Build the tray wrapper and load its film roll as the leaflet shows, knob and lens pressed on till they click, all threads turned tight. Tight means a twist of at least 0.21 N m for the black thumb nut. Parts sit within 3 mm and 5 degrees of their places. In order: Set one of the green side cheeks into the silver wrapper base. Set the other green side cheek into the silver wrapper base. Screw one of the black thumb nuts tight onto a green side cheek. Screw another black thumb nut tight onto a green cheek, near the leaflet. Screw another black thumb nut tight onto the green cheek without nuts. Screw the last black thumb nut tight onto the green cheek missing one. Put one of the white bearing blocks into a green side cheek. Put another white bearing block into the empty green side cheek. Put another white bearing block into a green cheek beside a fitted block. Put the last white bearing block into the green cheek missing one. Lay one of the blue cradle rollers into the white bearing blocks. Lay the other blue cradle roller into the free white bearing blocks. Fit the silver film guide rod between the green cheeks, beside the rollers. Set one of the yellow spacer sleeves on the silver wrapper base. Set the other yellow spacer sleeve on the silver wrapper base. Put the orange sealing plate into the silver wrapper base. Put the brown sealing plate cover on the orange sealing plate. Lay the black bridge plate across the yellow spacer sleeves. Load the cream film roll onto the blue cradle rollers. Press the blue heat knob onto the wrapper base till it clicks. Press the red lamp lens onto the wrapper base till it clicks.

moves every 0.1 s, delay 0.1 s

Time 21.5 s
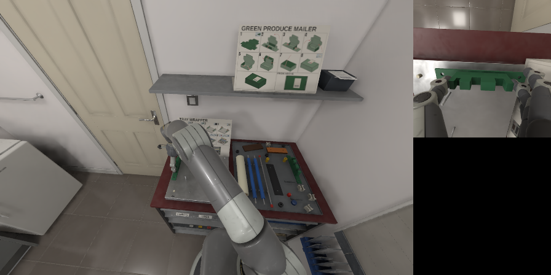C544 R449698396500600500509500600125t500423676i530595675m500572679r470595675e490576323

R499502500
R499504500500500499500
R500504500
R500504500
R500505500
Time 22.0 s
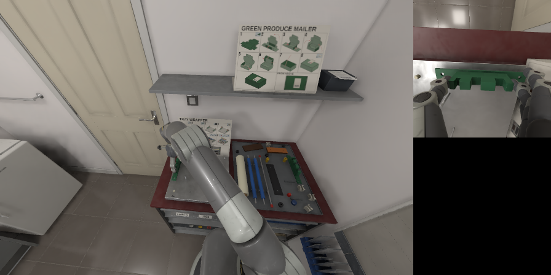C544 R449699396501600500509500600125t500423676i530595675m500572679r470595675e489578323

R500505500
R500504500
R500504500
R501504499
hold
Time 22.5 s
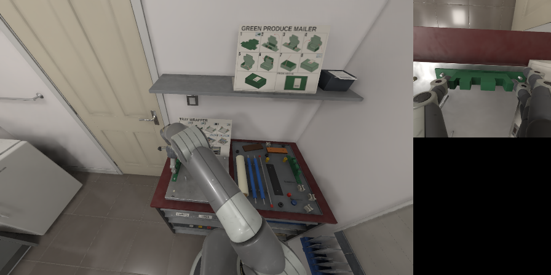C544 R449702396501600500509500600125t500423676i530595675m500572679r470595675e489580324

R500500500
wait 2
Rt500521502i500499501m500469500r500499501
Rt500507501i500500501m500489501r500500501
Rt500499500i500500499m500501500r500500499
Rt500497500i500500499m500501500r500500499
Rt500497501m500502501
